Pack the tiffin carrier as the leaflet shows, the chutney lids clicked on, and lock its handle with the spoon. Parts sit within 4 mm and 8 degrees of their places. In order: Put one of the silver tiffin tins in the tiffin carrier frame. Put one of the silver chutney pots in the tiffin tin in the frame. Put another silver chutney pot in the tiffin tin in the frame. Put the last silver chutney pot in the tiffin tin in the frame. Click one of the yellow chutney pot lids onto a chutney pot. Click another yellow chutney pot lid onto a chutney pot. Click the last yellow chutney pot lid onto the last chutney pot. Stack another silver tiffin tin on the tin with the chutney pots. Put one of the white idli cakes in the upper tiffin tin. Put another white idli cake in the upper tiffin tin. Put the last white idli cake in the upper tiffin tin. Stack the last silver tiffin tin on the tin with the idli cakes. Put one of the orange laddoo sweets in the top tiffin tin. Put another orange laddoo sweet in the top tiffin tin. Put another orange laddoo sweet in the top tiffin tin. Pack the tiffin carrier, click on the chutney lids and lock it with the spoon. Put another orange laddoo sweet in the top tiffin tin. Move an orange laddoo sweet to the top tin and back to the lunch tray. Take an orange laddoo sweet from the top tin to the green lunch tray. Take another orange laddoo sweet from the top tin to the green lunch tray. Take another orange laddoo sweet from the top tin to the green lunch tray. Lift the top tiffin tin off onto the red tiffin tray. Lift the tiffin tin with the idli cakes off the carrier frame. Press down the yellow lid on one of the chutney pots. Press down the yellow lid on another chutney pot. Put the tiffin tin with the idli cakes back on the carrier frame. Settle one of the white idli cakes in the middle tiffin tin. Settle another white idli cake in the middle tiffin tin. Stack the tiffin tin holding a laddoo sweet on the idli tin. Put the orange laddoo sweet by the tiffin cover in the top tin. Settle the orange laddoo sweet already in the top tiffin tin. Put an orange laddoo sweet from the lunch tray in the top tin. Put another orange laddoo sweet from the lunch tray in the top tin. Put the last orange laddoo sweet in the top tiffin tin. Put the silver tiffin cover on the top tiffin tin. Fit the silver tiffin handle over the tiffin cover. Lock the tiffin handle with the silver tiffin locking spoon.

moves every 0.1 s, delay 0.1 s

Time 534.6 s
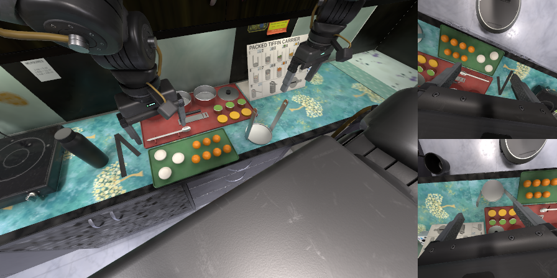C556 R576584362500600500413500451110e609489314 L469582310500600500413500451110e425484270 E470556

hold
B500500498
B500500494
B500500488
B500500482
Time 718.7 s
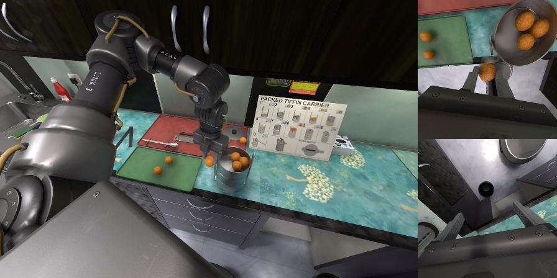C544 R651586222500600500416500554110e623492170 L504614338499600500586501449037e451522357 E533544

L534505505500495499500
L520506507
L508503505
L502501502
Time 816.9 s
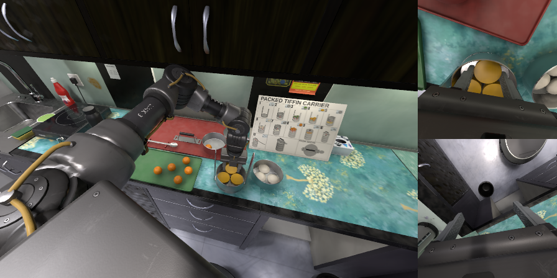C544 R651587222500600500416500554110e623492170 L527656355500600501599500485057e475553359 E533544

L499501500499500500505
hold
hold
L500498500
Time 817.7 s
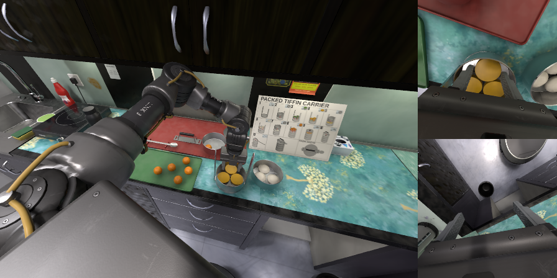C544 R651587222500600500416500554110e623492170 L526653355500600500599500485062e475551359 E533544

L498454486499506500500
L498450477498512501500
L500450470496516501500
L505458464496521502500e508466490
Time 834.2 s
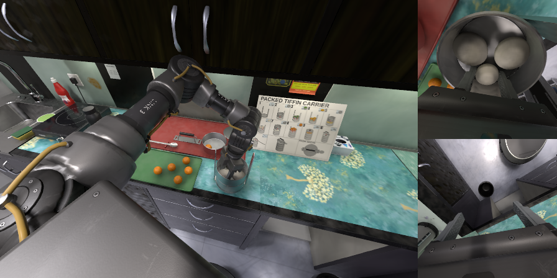C544 R651587222500600500416500554110e623492170 L517648344480598493532500405048e481546356 E533544

hold
L500499500
L500496500
L500490500
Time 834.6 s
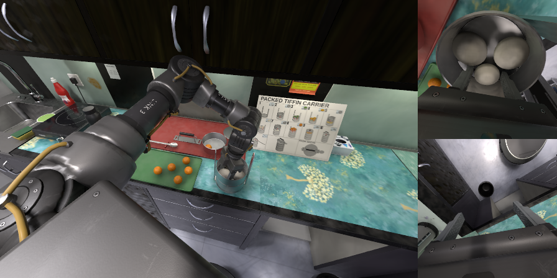C544 R651587222500600500416500554110e623492170 L518648344480598493532500405060e481546356 E533544

L500479500
L500469501500499500500e495474498
L501464502501496500500
L502468503501491499500
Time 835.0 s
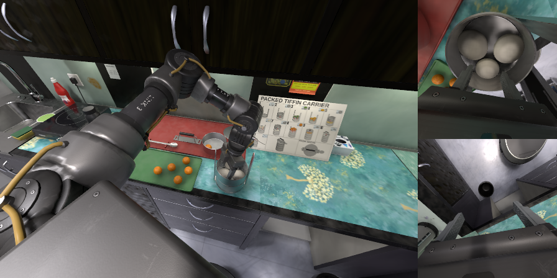C544 R651587222500600500416500554110e623492170 L518641344481598493532500405060e480541356 E533544

L505479506501481498500
L507490510501473497500
L508497512502467496500
L509498512503464496500
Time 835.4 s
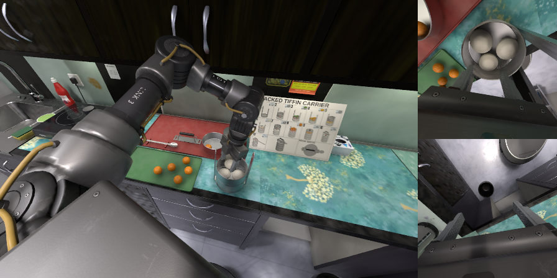C544 R651586222500600500416500554110e623492171 L519632346485598491552500414060e476535357 E533544

L511498511505462496500
L511498510506462496500
L510500510506463496500
L508503511506464497500
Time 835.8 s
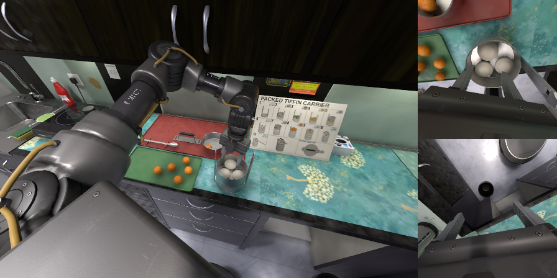C544 R651586222500600500416500554110e623492170 L523631350494599491586500449060e471538358 E533544

L504506511506468498500e496505502
L501507509506474499500
L499505506504482500500
L499503503502490500500
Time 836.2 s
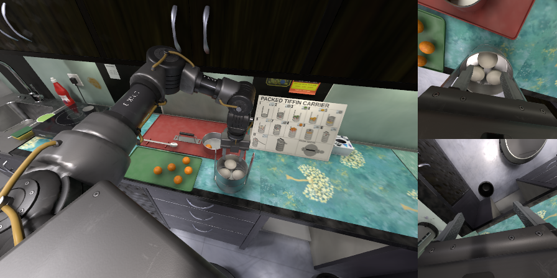C544 R651587222500600500416500554110e623492170 L525633354500600498599500490060e469541359 E533544

L500500502501496500500
hold
L500500500
hold
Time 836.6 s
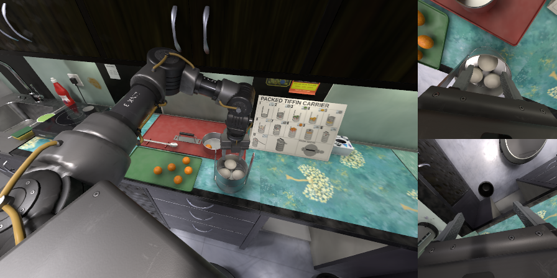C544 R651587222500600500416500554110e623492170 L525634356500600500600500499060e469541360 E533544

hold
L500500500500500500503
hold
L500501500
L499504500
L499509500500499500500
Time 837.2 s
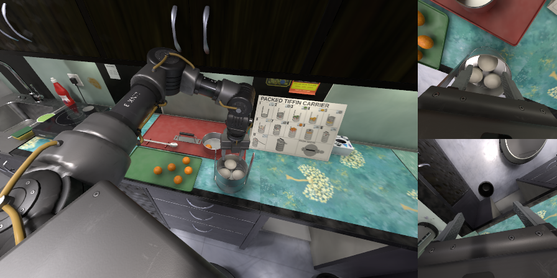C544 R651587222500600500416500554110e623492170 L525634355500600500600500499063e469542360 E533544

L499515500
L500519500
L500521500
L500521500
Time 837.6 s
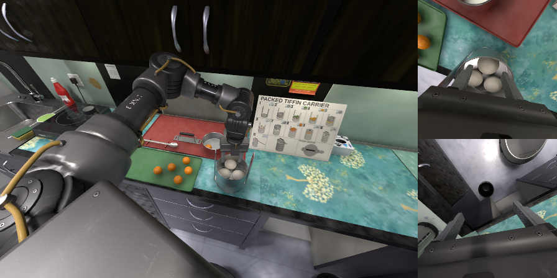C544 R651587222500600500416500554110e623492170 L525639355500600500600500500063e470545360 E533544

L500521500
L500517500
L500513500
L500507500
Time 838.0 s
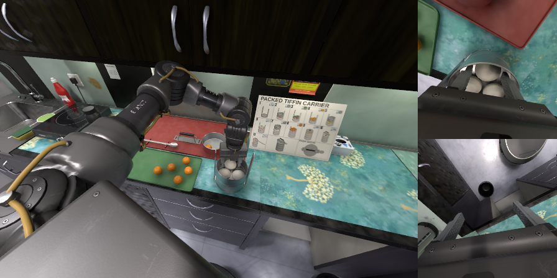C544 R651587222500600500416500554110e623492170 L525647355500600500600500500063e471551360 E533544

hold
hold
hold
L499499500500500500485
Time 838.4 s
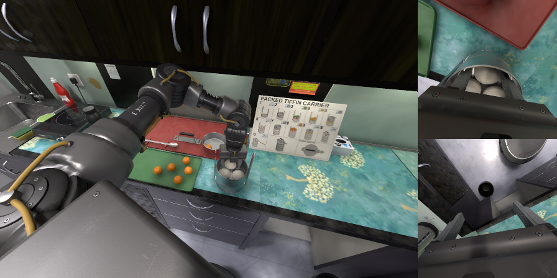C544 R651587222500600500416500554110e623492170 L525649355500600500600500500063e471552360 E533544

hold
hold
L500500500
hold
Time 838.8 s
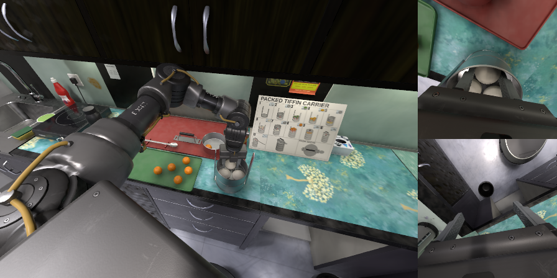C544 R651587222500600500416500554110e623492170 L525649355500600500600500500051e471552360 E533544

L500498500
L501497500500502500500
L502497499500506500497
L502499498500509500496
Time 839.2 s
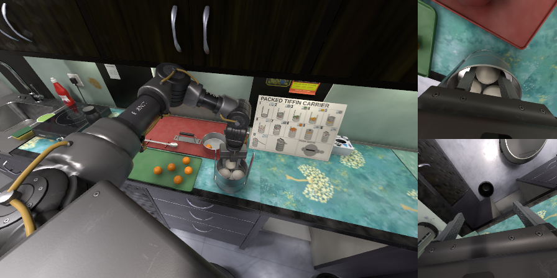C544 R651587222500600500416500554110e623492170 L525648355500600500600500498049e471552360 E533544

L503500498500510500509
L502501498500508500500
L501502499
hold
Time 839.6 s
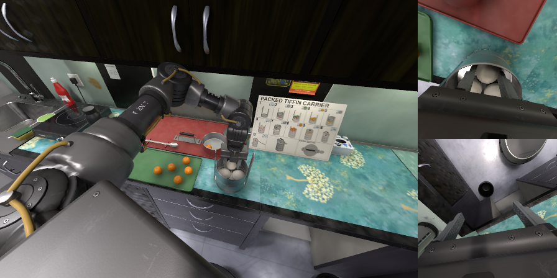C544 R651587222500600500416500554110e623492170 L526648355500600500599500487048e472551360 E533544

hold
L500500500500500500511
hold
hold
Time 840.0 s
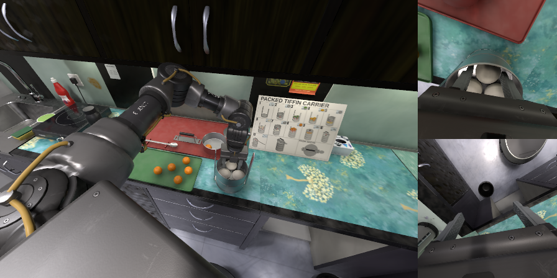C544 R651587222500600500416500554110e623492170 L526648355500600500599500487060e472551360 E533544

L500497500
L500494500
L500487500
L499480500
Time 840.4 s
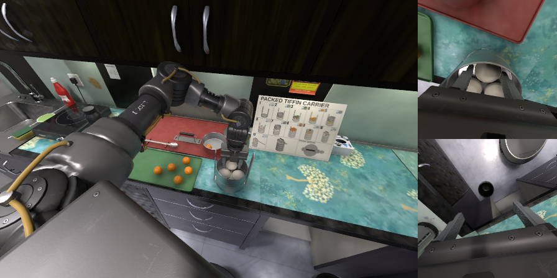C544 R651587222500600500416500554110e623492170 L526647355500600500599500487060e472551360 E533544

L500473500
L500470499
L499472497500503500500
L498476492500507500500
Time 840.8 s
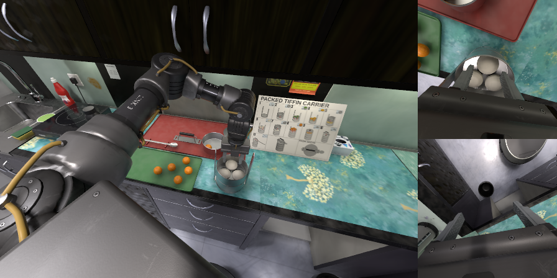C544 R651587222500600500416500554110e623492170 L526637355500600500599500486060e471545360 E533544

L498484490500509500500
L499491492500507500500
L500497496
hold
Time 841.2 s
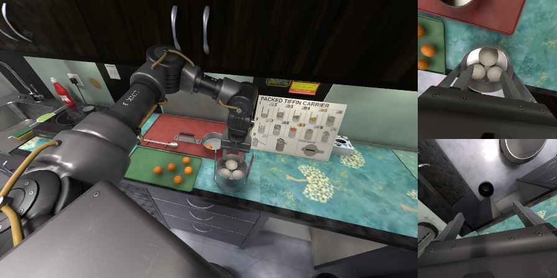C544 R651587222500600500416500554110e623492171 L526631352500600501597500477060e470540359 E533544

hold
L499500502500502500470
L497498507502504499500
L494496517506509498500
L490494528509515497500
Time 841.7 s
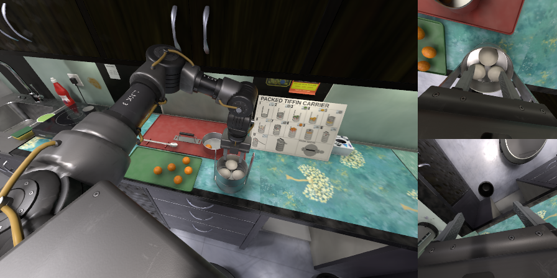C544 R651587222500600500416500554110e623492170 L525631352500600501597500474047e469540359 E533544

L486495537512521495500
L483498542513524493500e461495505
L482503542514526491500
L483508539513527491500
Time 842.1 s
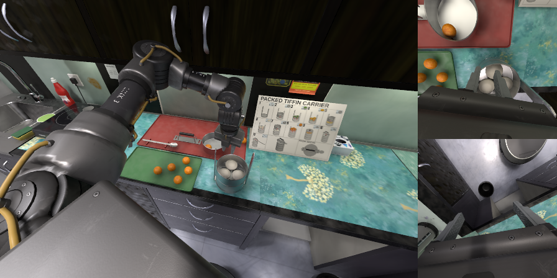C544 R651587222500600500416500554110e623492170 L521630365508599514587500451030e459537361 E533544

L484517534511529490500
L485525529509529490500
L485530524507527491500
L487528518505523492500
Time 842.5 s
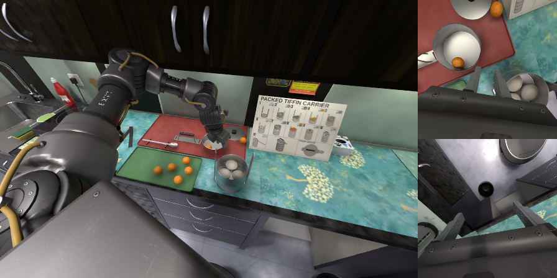C544 R651587222500600500416500554110e623492170 L515635379528594522563500422030e440544362 E533544

L490520512503516495500
L495512506502509497500
L499504502
L500502500500501499500
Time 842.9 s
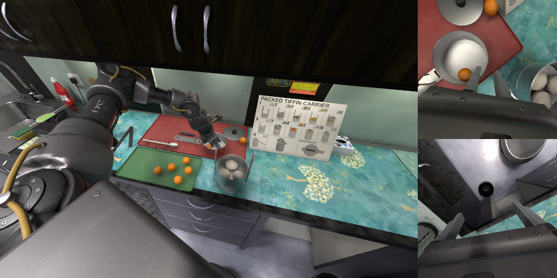C544 R651587222500600500416500554110e623492170 L511643384539590519544500410030e430551361 E533544

hold
hold
hold
L501503500
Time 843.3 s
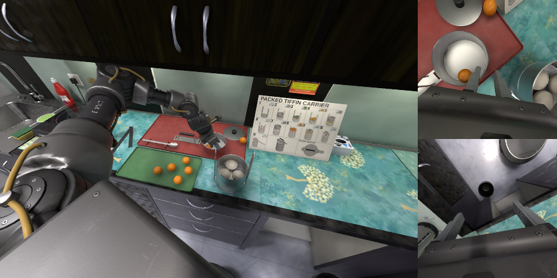C544 R651587222500600500416500554110e623492170 L511644384540590519543500410030e429552361 E533544

L503507501
L507515503e513506503
L510522505
L512527505
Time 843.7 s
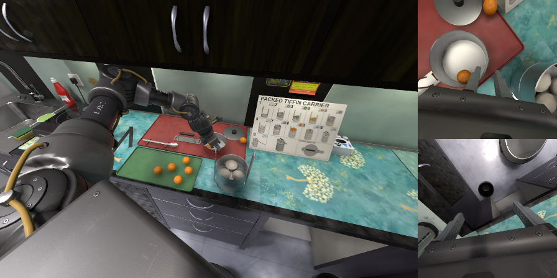C544 R651587222500600500416500554110e623492171 L512647385540590519543500410030e431553362 E533544

L511526505
L509519504
L505511503
L502504501
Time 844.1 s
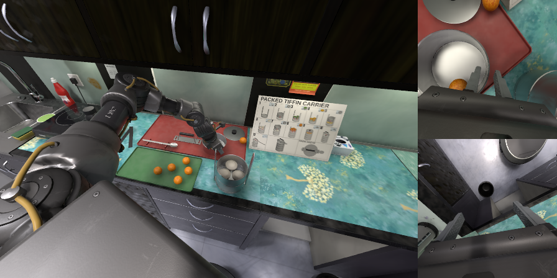C544 R651587222500600500416500554110e623492170 L516656387540590518543500410030e437559362 E533544

hold
hold
hold
L500500500500500500470
hold
